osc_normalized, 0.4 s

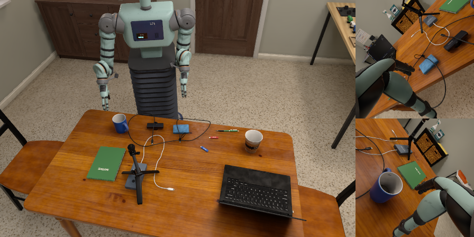R 430 -250 164, 0 0 -100, 100 0 0, 81, tips 13 -10 103, 18 89 104, 3 90 105. L 354 195 168, 0 0 -100, -100 0 0, 81, tips 13 10 103, 18 -89 104, 3 -90 105. Base. Camera 1614 150 1151, -72 0 -69, 4 100 -4

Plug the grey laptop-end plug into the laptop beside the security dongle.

[-0.005, 0.008, 0.003, 0.000, 0.000, 0.000, -1.00, 0.000, 0.000, 0.000, 0.000, 0.000, 0.000, 0.000, 0.000, 0.000, -0.005, 0.008, -0.001, 0.000, 0.000, 0.000, -1.00, 0.000, 0.000, 0.000, 0.000, 0.000, 0.000, 0.000, 0.000, 0.000, 0.034, -0.035, -0.081]
